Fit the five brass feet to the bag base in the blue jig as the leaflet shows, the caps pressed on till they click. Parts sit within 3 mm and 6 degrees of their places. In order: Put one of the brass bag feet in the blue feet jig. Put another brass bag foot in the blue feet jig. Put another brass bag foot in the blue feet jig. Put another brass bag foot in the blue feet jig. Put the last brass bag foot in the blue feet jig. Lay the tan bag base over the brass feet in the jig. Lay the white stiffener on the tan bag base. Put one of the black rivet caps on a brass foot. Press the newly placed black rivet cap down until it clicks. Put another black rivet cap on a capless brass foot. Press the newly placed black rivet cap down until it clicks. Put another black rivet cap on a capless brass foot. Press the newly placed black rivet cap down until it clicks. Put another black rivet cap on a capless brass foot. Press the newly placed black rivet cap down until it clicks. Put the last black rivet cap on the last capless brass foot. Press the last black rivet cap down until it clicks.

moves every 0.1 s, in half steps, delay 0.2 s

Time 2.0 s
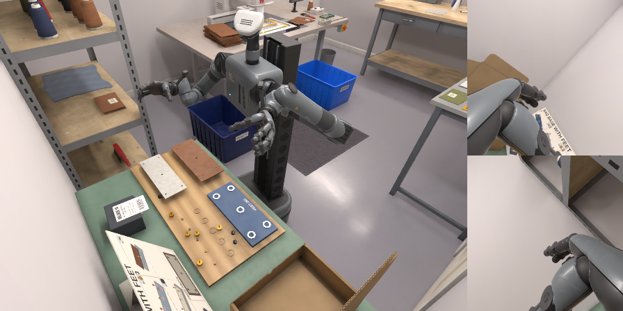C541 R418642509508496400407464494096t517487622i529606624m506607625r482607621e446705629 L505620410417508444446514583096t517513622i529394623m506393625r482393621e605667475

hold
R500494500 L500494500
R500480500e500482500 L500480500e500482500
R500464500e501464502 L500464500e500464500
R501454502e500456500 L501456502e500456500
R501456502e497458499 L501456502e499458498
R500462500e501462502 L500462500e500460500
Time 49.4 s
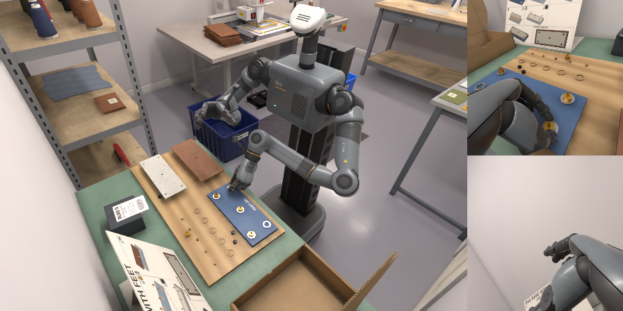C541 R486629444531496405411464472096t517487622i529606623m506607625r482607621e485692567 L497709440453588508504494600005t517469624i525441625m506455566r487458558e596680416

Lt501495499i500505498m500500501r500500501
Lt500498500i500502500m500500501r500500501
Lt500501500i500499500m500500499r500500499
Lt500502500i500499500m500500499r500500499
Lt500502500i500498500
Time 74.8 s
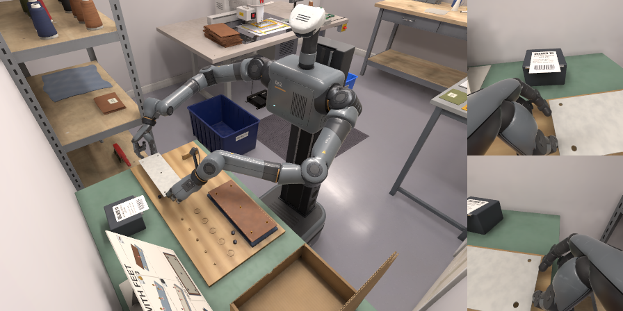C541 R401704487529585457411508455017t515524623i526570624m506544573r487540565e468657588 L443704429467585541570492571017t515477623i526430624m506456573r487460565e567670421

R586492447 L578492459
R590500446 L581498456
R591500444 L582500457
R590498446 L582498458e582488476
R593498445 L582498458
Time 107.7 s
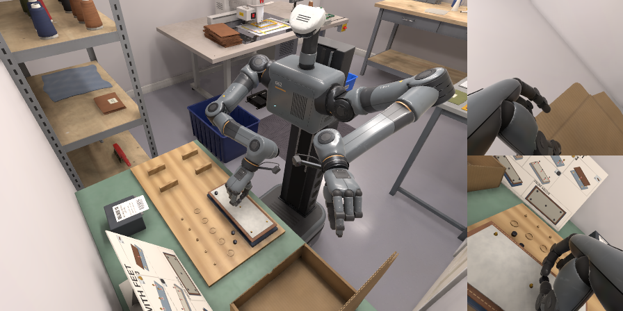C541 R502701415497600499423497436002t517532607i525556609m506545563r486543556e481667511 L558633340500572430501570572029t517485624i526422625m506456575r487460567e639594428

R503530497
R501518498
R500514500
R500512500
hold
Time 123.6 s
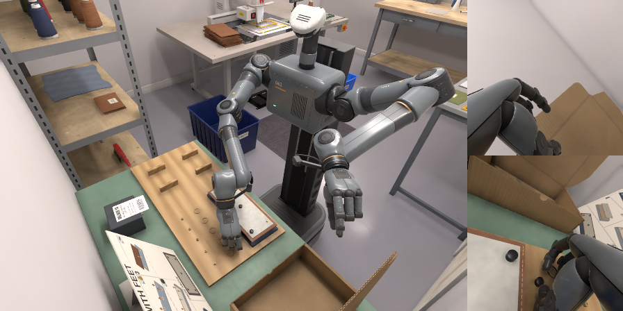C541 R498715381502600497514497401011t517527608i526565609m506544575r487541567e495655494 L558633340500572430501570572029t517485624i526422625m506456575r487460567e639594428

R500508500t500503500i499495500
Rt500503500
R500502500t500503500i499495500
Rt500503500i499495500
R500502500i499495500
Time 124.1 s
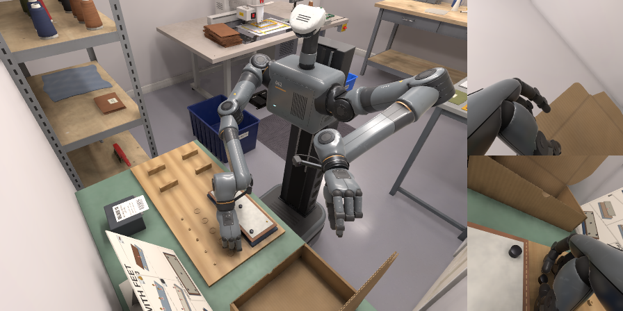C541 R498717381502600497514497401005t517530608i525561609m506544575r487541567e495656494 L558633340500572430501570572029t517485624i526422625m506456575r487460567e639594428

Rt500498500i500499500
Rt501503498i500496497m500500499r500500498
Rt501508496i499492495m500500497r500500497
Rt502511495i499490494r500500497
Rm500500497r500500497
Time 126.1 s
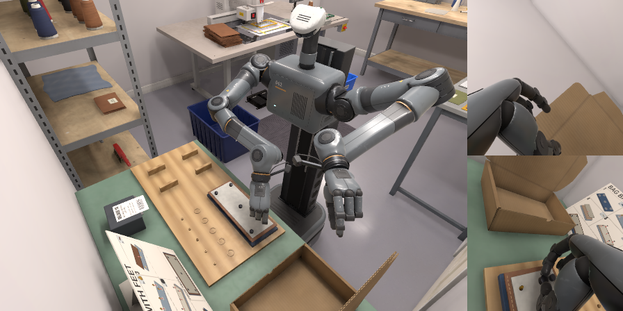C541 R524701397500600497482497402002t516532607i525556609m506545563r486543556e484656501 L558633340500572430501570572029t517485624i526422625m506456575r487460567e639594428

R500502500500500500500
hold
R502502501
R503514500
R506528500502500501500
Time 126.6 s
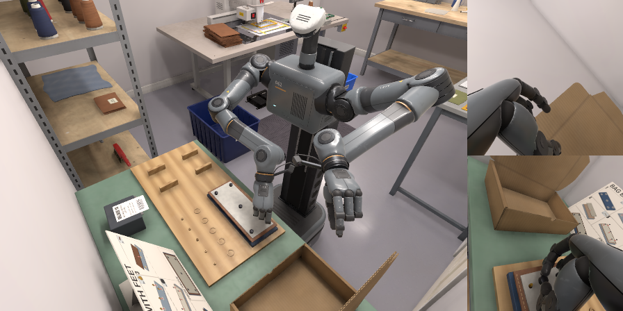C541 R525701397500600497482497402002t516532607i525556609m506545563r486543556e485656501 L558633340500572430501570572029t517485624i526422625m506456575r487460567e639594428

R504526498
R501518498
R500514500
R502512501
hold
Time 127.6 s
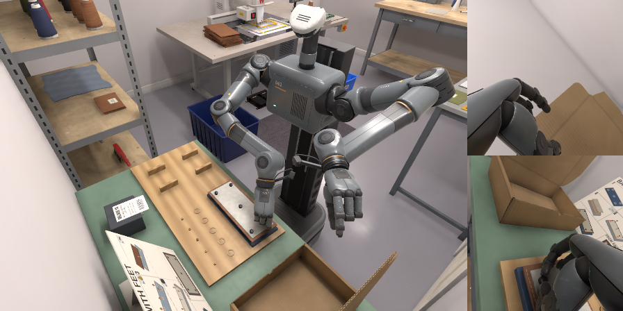C541 R526708397500600498482498402002t516532607i525556609m506545563r486543556e487659501 L558633340500572430501570572029t517485624i526422625m506456575r487460567e639594428

Rt500499500i500501500
R500494500
R500488500t499498500i500502500
R499484502t500497500i500502500
R501486508t500496500i500504500
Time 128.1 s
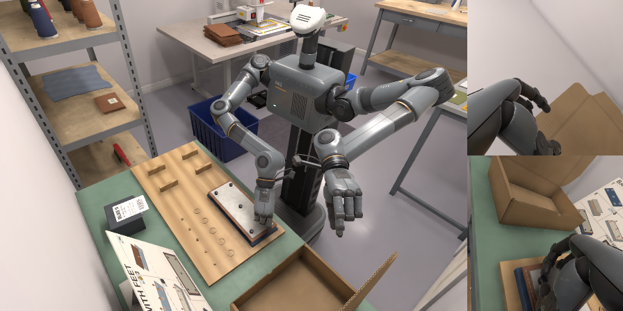C541 R526707397500600498482498402004t516531607i525557609m506545563r486543556e487659501 L558633340500572430501570572029t517485624i526422625m506456575r487460567e639594428

R500490516t500498500i500505500m500499503r500499502
R500496521t500501500m500499507r500499505
R499502523t501502500m500499507r500500506
R498510514m500500506r500499505
R499516504m500500505r500499505
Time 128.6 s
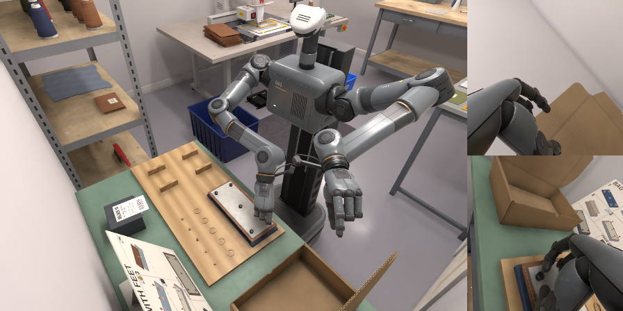C541 R526705401500600497482497402008t516529607i525563609m506543569r487542561e484659504 L558633340500572430501570572029t517485624i526422625m506456575r487460567e639594428

R502518501r500498504
R502518501
R500524503
R500528503
R499526502i500501503
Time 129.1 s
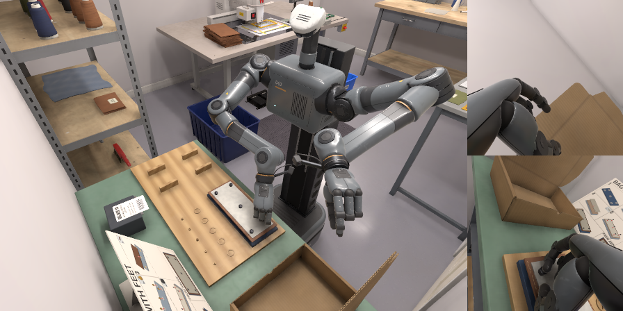C541 R526707401500600496482496402007t517529607i525562607m506543574r487540566e484660504 L558633340500572430501570572029t517485624i526422625m506456575r487460567e639594428

Ri500502504
R499524504i500502505
Ri500503506
R499520504t500498500i500506506
R499502504i500508506e498490496
R498478506504502501500t500497500i501509506e491480498
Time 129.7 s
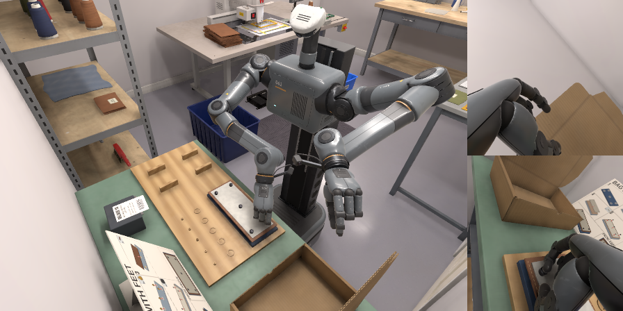C541 R526708401500600495482495402006t517529607i525561606m506543574r487540566e484661505 L558633340500572430501570572029t517485624i526422625m506456575r487460567e639594427

R481454515500506503500t500492501i501515504e479478509
R462440531495510506500t500489501i501514499e465480525
R442448548489516509500t500485506i501513503e455488543
R429464560486520509500t500488507i500507504
R422474565486520509500
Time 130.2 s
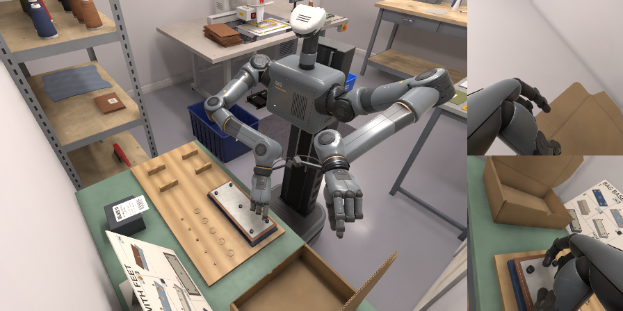C541 R520698406496600494476493403026t517519609i527579612m506543574r487540566e476657510 L558633340500572430501570572029t517485624i526422625m506456575r487460567e639594428

R421476564487522512500
R424478563487522512500e462500571
R424478563487522512500e464496575
R421478566487522512500e470496574
R421480566485522511500e474496578
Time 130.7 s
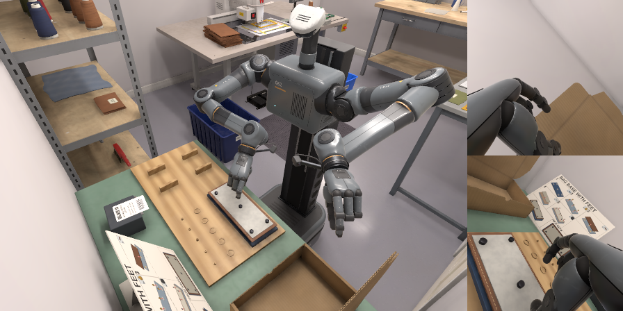C541 R501691422485597483461478411038t517509615i527584616m506543574r487540566e467658526 L558633340500572430501570572029t517485624i526422625m506456575r487460567e639594428

R422484565484524512500e481498576
R422484565483526514500e488496572
R422486565483526514500
R422488565483526514500
R422488565483528514500e499494568
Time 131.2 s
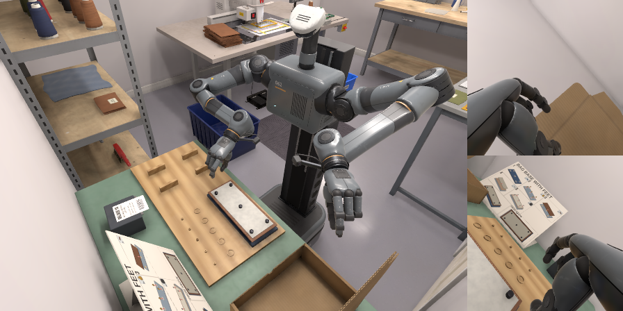C541 R477684441467590473445458428038t517509615i527584616m506543574r487540566e460657552 L558633340500572430501570572029t517485624i526422625m506456575r487460567e639594428

R419488565481528515500e500488567
R422490562484526515500e503488564
R424490563483526514500e507488559
R429488560483524514500e509488553
R436492553487522512500e509490542
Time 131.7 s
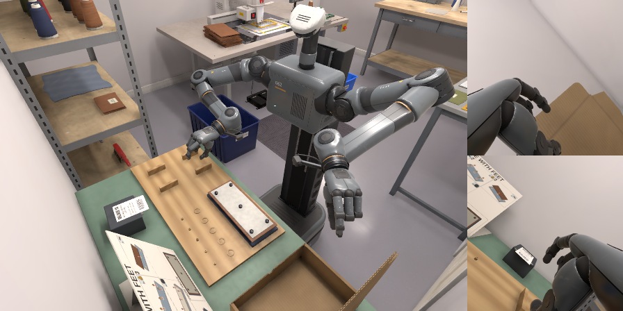C541 R458681458450581469437442449038t517509615i527584616m506543574r487540566e460655567 L558633340500572430501570572029t517485624i526422625m506456575r487460567e639594428

R450494539489518509500e505490528
R466496526492512506500
R484498512
hold
hold
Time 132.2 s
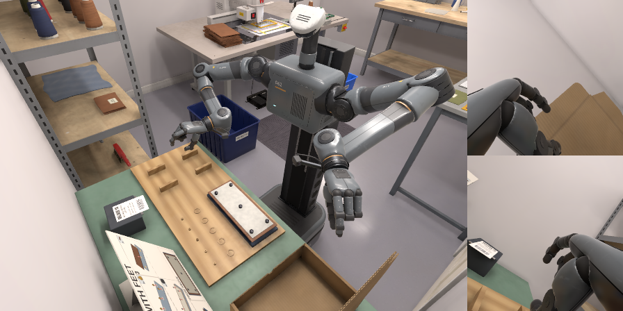C541 R442679470437572470436430469038t517509615i527584616m506543574r487540566e462652578 L558633340500572430501570572029t517485624i526422625m506456575r487460567e639594428

hold
hold
hold
hold
hold
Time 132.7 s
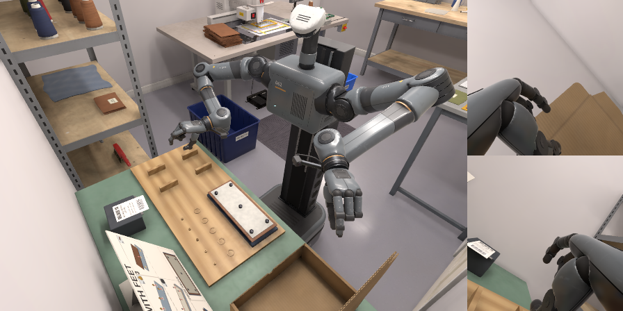C541 R441678471437571470436430469038t517509615i527584616m506543574r487540566e462651578 L558633340500572430501570572029t517485624i526422625m506456575r487460567e639594428

hold
hold
hold
hold
hold
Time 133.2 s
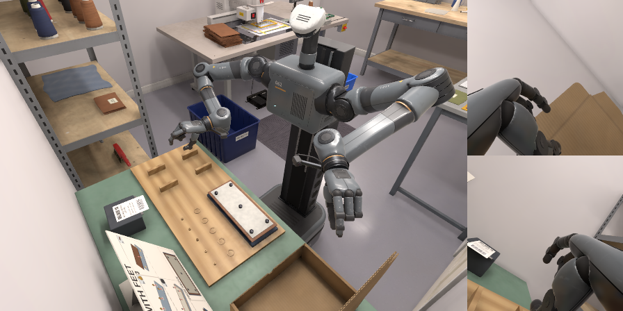C541 R442678471437571470436430469038t517509615i527584616m506543574r487540566e462651578 L558633340500572430501570572029t517485624i526422625m506456575r487460567e639594428

done
